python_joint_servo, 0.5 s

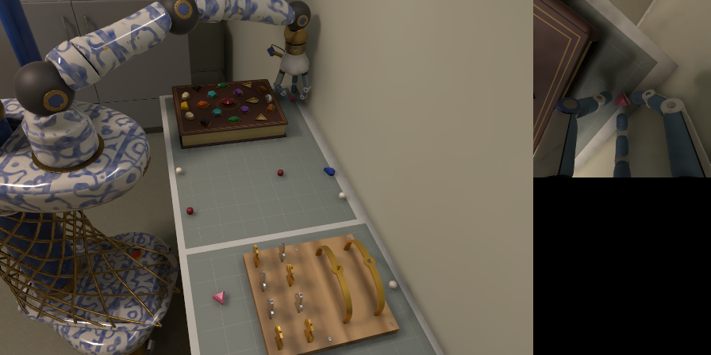R joints -48 70 -35 40 33 73 1, 590 397 27, 7 3 -100, 90 42 8, 34, tips 0 -25 147, 21 12 147, -22 13 147. Torso joints 521. Base. Camera 545 -653 711, -1 70 -72, 99 8 7
arm.servo_j([-0.844, 1.214, -0.614, 0.694, 0.578, 1.271, 0.021])
arm.gripper.move(0.034)
arm.move_thumb(0.000, -0.025, 0.147)
arm.move_index(0.021, 0.012, 0.147)
arm.move_middle(-0.022, 0.013, 0.147)
torso.move(0.521)
base.move(0.000, 0.000, 0.000)

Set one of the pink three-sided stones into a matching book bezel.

arm.servo_j([-0.862, 1.235, -0.662, 0.713, 0.633, 1.254, 0.003])
arm.gripper.move(0.017)
arm.move_thumb(0.000, -0.015, 0.147)
arm.move_index(0.014, 0.008, 0.147)
arm.move_middle(-0.015, 0.009, 0.147)
